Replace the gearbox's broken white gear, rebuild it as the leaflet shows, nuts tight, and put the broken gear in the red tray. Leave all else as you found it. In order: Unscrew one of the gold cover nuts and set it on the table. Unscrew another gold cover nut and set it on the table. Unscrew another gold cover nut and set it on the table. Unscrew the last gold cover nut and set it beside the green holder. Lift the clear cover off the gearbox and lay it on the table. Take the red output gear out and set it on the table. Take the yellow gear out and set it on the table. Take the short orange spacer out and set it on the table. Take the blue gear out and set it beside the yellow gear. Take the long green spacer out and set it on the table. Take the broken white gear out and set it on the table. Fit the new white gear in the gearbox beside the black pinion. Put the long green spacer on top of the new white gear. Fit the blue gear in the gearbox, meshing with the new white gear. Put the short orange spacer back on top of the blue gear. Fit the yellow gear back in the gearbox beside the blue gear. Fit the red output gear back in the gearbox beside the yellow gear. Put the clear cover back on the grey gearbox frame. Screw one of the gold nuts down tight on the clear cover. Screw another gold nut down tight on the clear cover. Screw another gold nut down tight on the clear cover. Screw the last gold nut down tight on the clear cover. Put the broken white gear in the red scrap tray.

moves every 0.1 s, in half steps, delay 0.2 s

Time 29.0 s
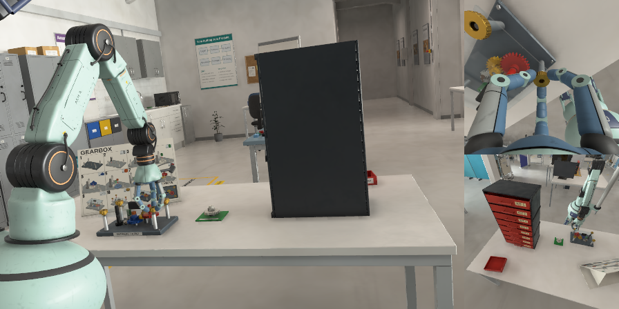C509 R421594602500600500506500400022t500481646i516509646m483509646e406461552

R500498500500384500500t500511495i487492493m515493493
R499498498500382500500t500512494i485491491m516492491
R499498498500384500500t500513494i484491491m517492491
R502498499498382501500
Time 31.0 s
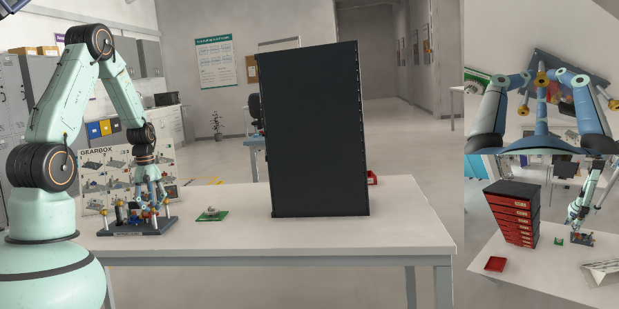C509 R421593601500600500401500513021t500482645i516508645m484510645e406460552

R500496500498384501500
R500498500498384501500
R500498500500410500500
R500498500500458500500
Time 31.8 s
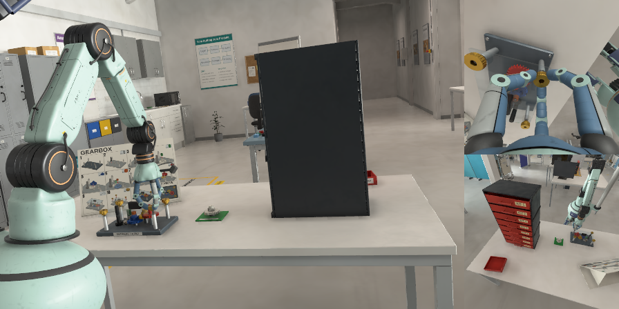C509 R421592602500600500452500412021t500482645i516509645m484509645e406460552

R501484497500508500500
R507480484500538500500
R514480469500570500500
R519484457500590500500
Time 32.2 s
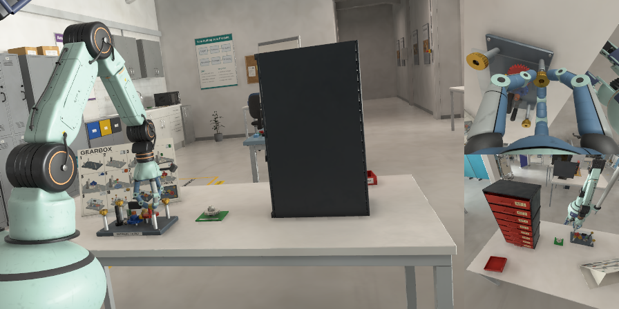C509 R421591601500600500450500414021t500482645i516509645m484509645e406459551

R523492452500598500500
R523502452500600500500
R521510451499600498500i483493491
R519522457499600498500
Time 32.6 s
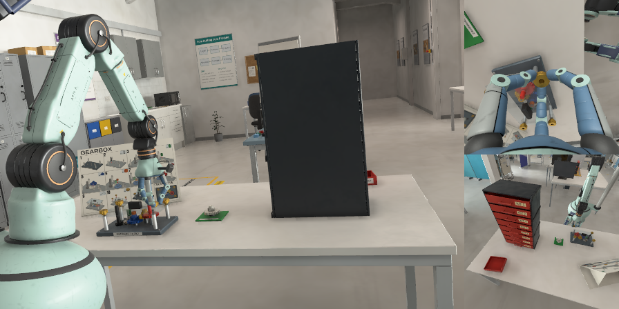C509 R425588593500600500408500460021t500482645i516509645m484509645e406455544

R518534462500600500500
R514544471500600500500
R510548481499602498500
R506552487499600498500
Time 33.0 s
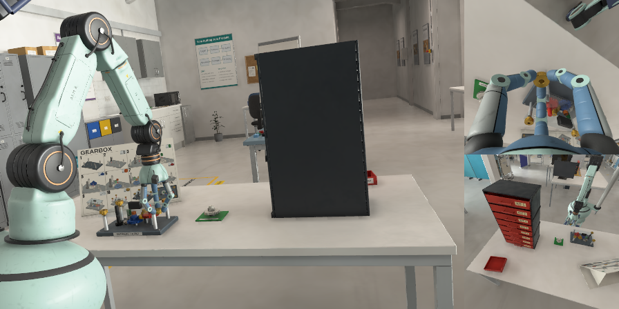C509 R429592583500600500406500535021t500482645i515509645m483509645e409455543

R504554491500600500500
R501552495500596500500
R501548497500586500500i485491492m517491491
R500536500500552500500
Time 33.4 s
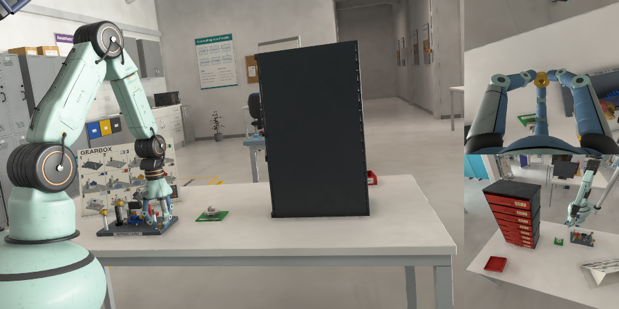C509 R431605580500600500467500594021t500482645i515509645m483509645e416463551

R500524500502518499500
R500512500
R500504500500500500500
hold
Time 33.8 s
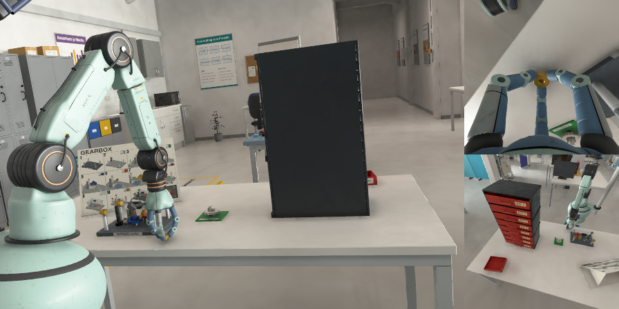C509 R431612580500600500498500600021t500482645i515509645m483509645e418467555

hold
Rt500506497i492496496m509495496
Rt500501500i499500500m501500500
Rt500498500i502501500m498501500
Rt500496500i503502500m497502500
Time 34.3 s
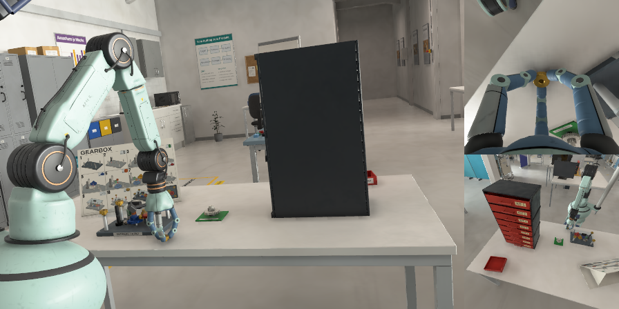C509 R431613580500600500498500600022t500481646i516509646m483510646e418468555

R500502500t500493500i506504500m494503500
Rt500493500i507504500m494504500
Rt500495501i505503501m496502501
hold
R500494500
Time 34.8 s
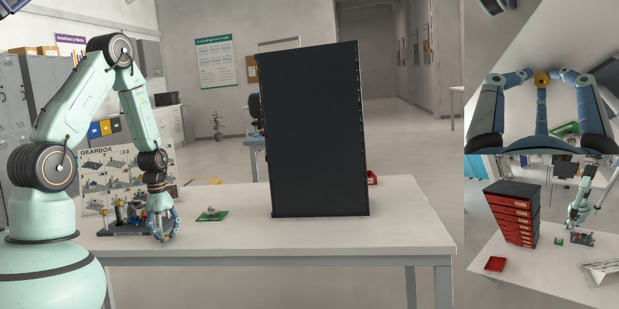C509 R431613580500600500498500600035t500474646i522513646m478513646e418468555

R500486500
R497470499500514500500
R495450503500540500500
R484436509500564500500
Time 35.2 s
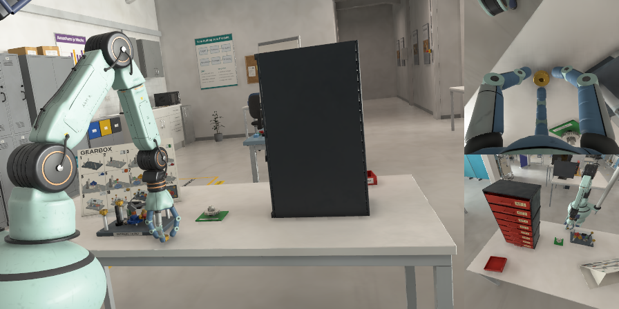C509 R431611580500600500500500600040t500472647i524514647m476514647e417465553

R469428518500582500500
R451430530500592500500
R433444543500598500500
R420460550500602500500
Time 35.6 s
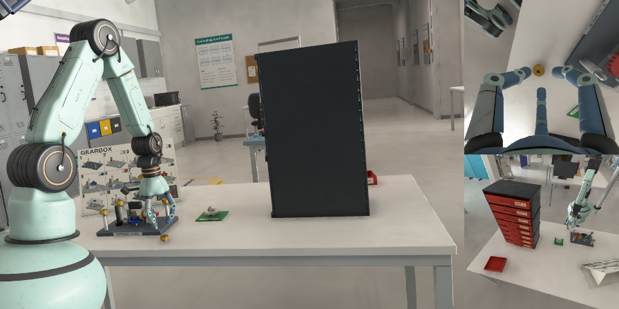C509 R427598582500600500542500591040t500472647i524514647m476514647e410458546

R415476553500604500500
R413488554501602502500
R412496555501602502500
R412500555501602502500
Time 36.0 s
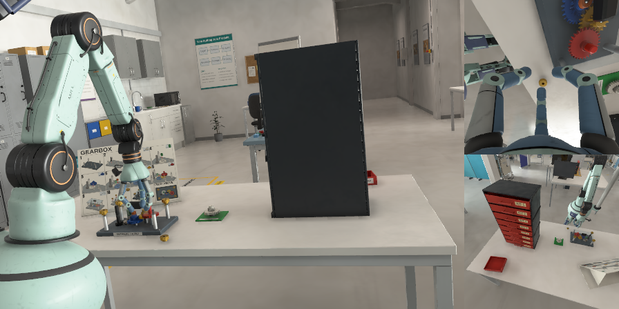C509 R411588592501600500593499536040t500472647i524514647m476514647e401454544

R410502556501602502500
R417502552501594502500
R426500544502584499500
R440500536502570499500
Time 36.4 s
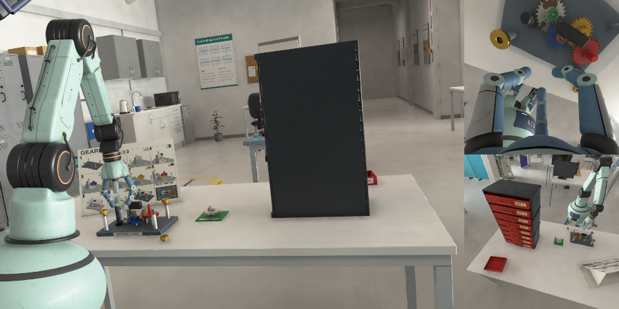C509 R388588605501600499588499452040t500472647i524514647m476514647e392457553

R454502529501554502500
R468502521501538502500
R481500511501522502500
R491500505501510502500
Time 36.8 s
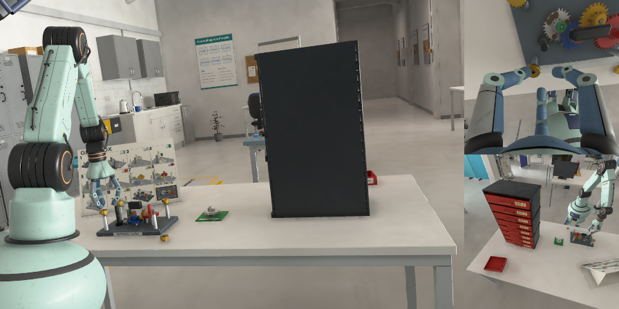C509 R377588612501600500558499419040t500472647i524514647m476514647e388459556

hold
hold
hold
hold
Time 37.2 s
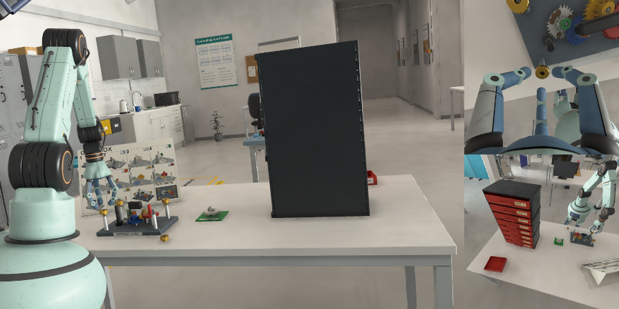C509 R374588614500600500549500413040t500472647i524514647m476514647e387460557

hold
R500508500
R499520498
R499526498
R500526500
R502520499
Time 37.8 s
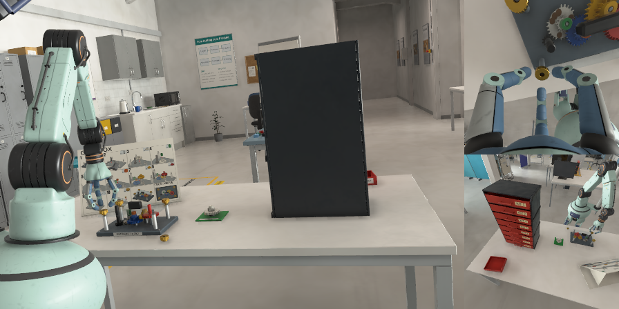C509 R374590613500600500549500413040t500472647i524514647m476514647e387461558

R502510499
R500504500
hold
hold
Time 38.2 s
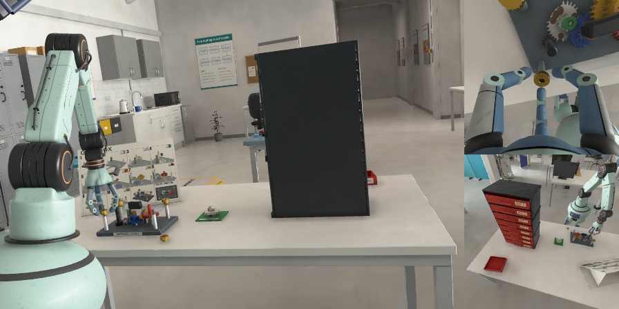C509 R374594613500600500549500413040t500472647i524514647m476514647e387463561

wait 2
Rt500505500i496497500m505498500
hold
R500502500t500505500i495497500m505498500
Rt500505500i495498500m505497500
Rt500503499i497498499m503498499
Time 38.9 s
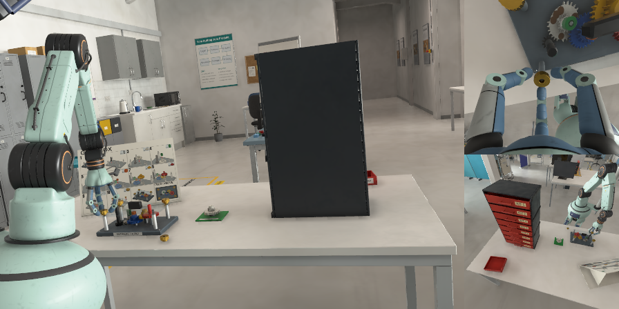C509 R374594613500600500549500413033t500476647i522512647m479512647e387463561

Rt500510496i487493494m512492494
Rt500504498i494497497m506496497
Rt500509496i489494494m512493494
Rt500515493i482490490m519489489
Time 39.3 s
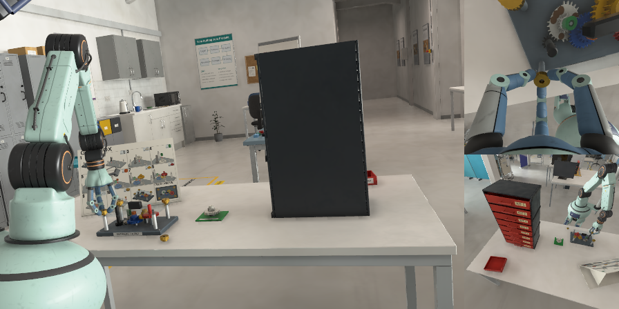C509 R374595613500600500549500413022t500481646i516509645m483509646e387463561

R500498500t500516493i480489489m521488488
R500498500500478500500t500516492i480489488
R499498498500440500500m521488487
R499498498500412500500m521489488
R500498500500406500500i480488488m522489487
R500498500500404500500t500518491i478487486m524488485
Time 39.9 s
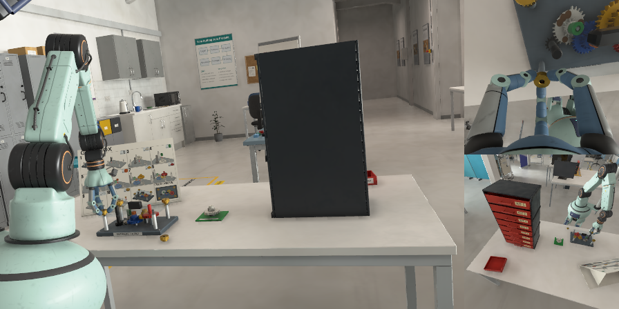C509 R374595613500600500567500425020t500482646i515509645m484509646e387463561

R500498500500404500500
R500498500500404500500
R500498500500406500500t500517491i479488487m523488486
R500498500500404500500
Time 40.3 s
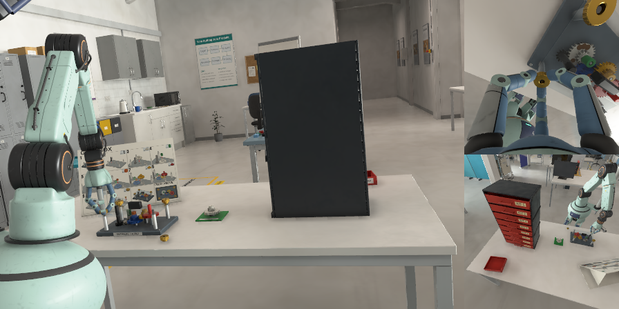C509 R374595613500600500599500489020t500482646i515509645m484509646e387463561

R501498502498404501500
R501498502498404501500
R501498502500406500500t500517492i480489488
R501498502500404500500
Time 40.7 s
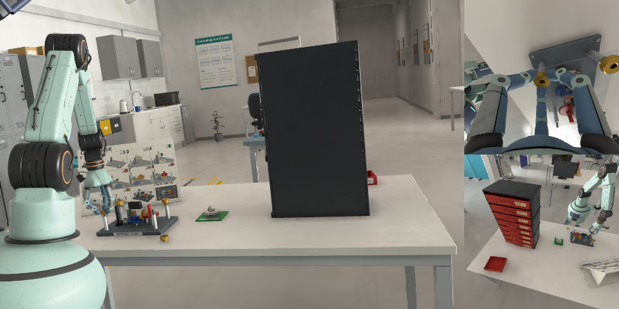C509 R374595613500600500576500566020t500482646i515508645m484509646e387463561

R501498502500404500500
R501498502500404500500t500516491m522489487
R501498502500406500500t500516492i481490489m521490488
R501498502500426500500
